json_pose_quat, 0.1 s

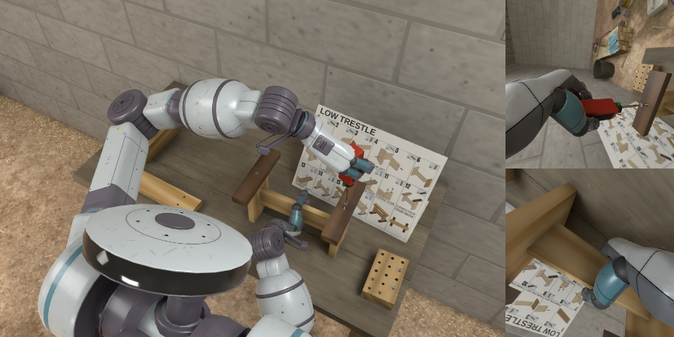R 676 20 99, 98 8 17, 17 2 -99, 25, tips 22 29 150, 30 81 151, 7 66 151. L 634 -116 402, 66 -26 -70, 35 94 -1, 35, tips 25 -30 153, 32 -85 154, 7 -85 154. Base. Camera -73 -300 1222, 53 36 -77, 51 -86 -4
{"right": {"position": [0.676, 0.020, 0.099], "rotation": [0.563, -0.472, 0.438, -0.518], "gripper": 0.025, "thumb": [0.022, 0.029, 0.150], "index": [0.030, 0.081, 0.151], "middle": [0.007, 0.066, 0.151]}, "left": {"position": [0.634, -0.116, 0.402], "rotation": [0.379, 0.163, 0.908, -0.075], "gripper": 0.035, "thumb": [0.025, -0.030, 0.153], "index": [0.032, -0.085, 0.154], "middle": [0.007, -0.085, 0.154]}, "base": [0.000, 0.000, 0.000]}

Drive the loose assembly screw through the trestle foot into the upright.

{"right": {"rotation": [0.560, -0.476, 0.437, -0.519], "gripper": 0.010, "thumb": [0.025, 0.072, 0.136], "index": [0.030, 0.064, 0.148], "middle": [0.007, 0.059, 0.149]}, "left": {"rotation": [0.379, 0.165, 0.907, -0.075], "gripper": 0.020, "thumb": [0.028, -0.080, 0.131], "index": [0.029, -0.051, 0.140], "middle": [0.007, -0.068, 0.147]}}
